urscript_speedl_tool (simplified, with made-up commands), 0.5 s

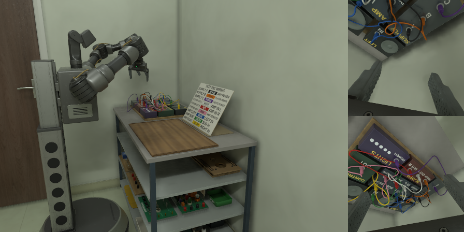R -247 193 1780, -5 89 45, -98 -13 16, 110. L -268 201 2167, 28 87 40, -83 1 55, 70. Base. Camera 501, 0 26 97, 100 0 0

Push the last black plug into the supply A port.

right: speedl(in_tool([0.000, 0.000, 0.000, 0.00, 0.00, 0.00]), a=5)
right: rq_move(0)
left: speedl(in_tool([0.000, -0.002, 0.000, 0.00, 0.00, 0.00]), a=5)
left: rq_move(92)
set_base([0.000, 0.000, 0.000])
